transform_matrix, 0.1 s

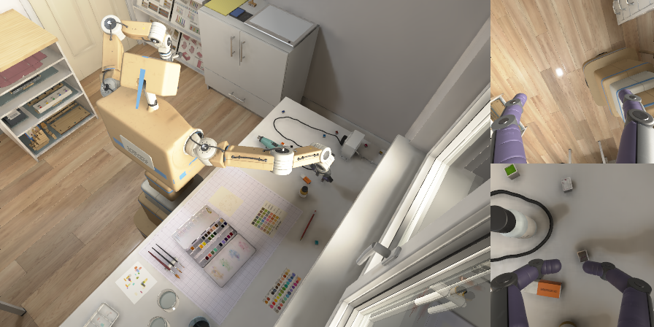R 432 -656 37, 32 1 -95, -12 -99 -5, 26, tips 0 -22 130, 0 21 130. L 370 291 192, 0 0 -100, -34 -94 0, 126, tips 0 75 146, 0 -74 147. Base. Camera -481 -825 1406, 45 31 -84, 60 -80 2
right matrix: 0.939 -0.124 0.320 0.432 -0.134 -0.991 0.011 -0.656 0.315 -0.053 -0.948 0.037; gripper: 0.026; thumb: 0.000 -0.022 0.130; index: 0.000 0.021 0.130
left matrix: 0.940 -0.342 0.000 0.370 -0.342 -0.940 0.000 0.291 0.000 0.000 -1.000 0.192; gripper: 0.126; thumb: 0.000 0.075 0.146; index: 0.000 -0.074 0.147
base: 0.000 0.000 0.000

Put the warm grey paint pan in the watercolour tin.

right matrix: 0.915 -0.056 0.400 0.437 -0.059 -0.998 -0.005 -0.669 0.399 -0.019 -0.917 0.025; gripper: 0.028; index: 0.000 0.022 0.131
left matrix: 0.940 -0.342 -0.001 0.370 -0.342 -0.940 0.000 0.291 -0.001 0.000 -1.000 0.192
